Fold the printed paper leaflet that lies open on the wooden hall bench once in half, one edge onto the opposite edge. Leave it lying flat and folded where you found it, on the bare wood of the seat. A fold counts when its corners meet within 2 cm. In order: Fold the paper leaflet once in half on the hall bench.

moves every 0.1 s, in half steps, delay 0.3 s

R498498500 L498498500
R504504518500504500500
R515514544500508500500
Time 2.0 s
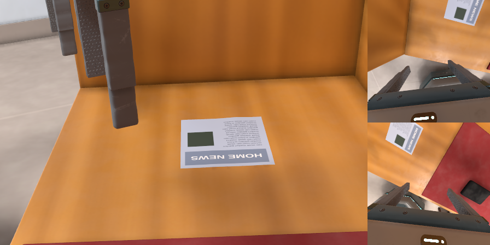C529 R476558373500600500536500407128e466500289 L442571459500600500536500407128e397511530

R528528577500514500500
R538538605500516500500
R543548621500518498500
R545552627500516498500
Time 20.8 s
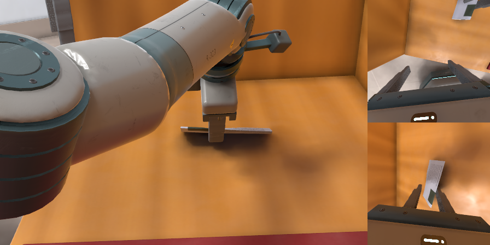C529 R508601432499584555501555416061e467537321 L442571459500600500536500407128e397511530

R499496470500500500508
R499494464498500500500
R499486464494500500512
R499468470484500498500
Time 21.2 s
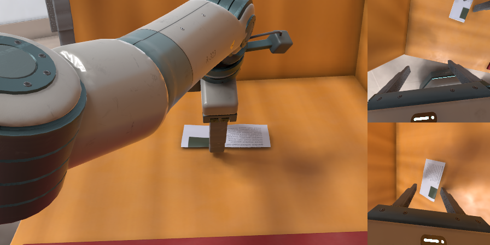C529 R508601430499584555501555416088e467536319 L442571459500600500536500407128e397511530

R500446480474500499514
R500420494464500499500
R498398504458500499514e544410573
R500388508456500499500e544400589
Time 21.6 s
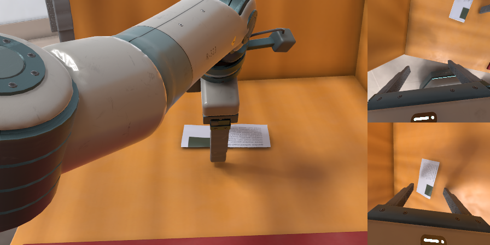C529 R508599424499586551501551414113e467535315 L442571459500600500536500407128e397511530

R500388510456500499500e538398597
R500404506460500499500
R498424504466500501500
R498452500478500501500
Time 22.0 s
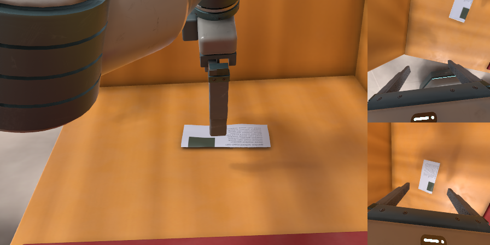C529 R508584425500595532501532405128e473523324 L442571459500600500536500407128e397511530

R498474500488500500500
hold
hold
hold
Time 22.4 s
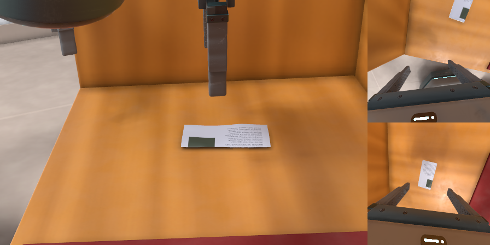C529 R508573426500599515501515401128e477510336 L442571459500600500536500407128e397511530

hold
hold
R500498500
R502498500
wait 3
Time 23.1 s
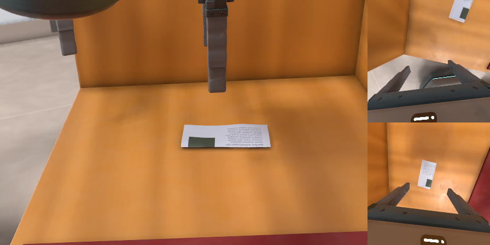C529 R508572426500599514501514401128e477509337 L442571459500600500536500407128e397511530

R498498500
hold
hold
hold
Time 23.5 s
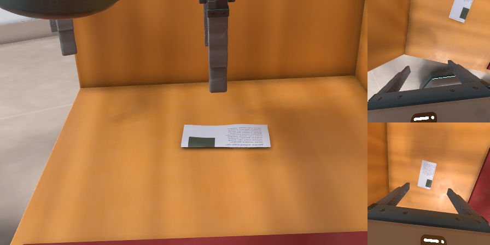C529 R508572426500599514501514401128e477509337 L442571459500600500536500407128e397511530

hold
hold
hold
hold
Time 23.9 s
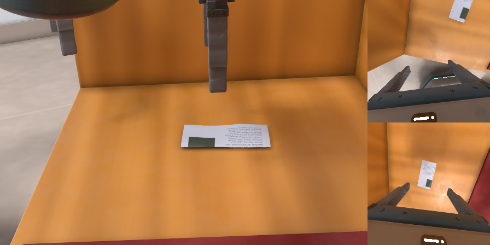C529 R508572426500599514501514401128e477509337 L442571459500600500536500407128e397511530

done
